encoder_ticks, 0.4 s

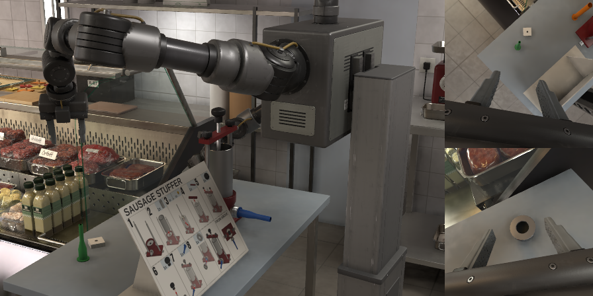R joints 55 31 -94 65 -9 -39 -75, 699 -314 73, 71 -12 -69, -16 -99 0, 80. L joints 121 61 -122 99 -62 18 -98, 549 415 412, 24 -28 -93, -76 -65 0, 60. Torso joints 934. Base. Camera -587 1459 842, 52 -80 -29, -84 -54 0
2670,2406,981,2783,1940,1603,1192,80,3425,2743,665,3176,1346,2254,929,60,934,0,0,2048

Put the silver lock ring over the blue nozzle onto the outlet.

2643,2342,966,2629,1984,1699,1176,80,3425,2743,665,3176,1346,2254,929,60,934,0,0,2048
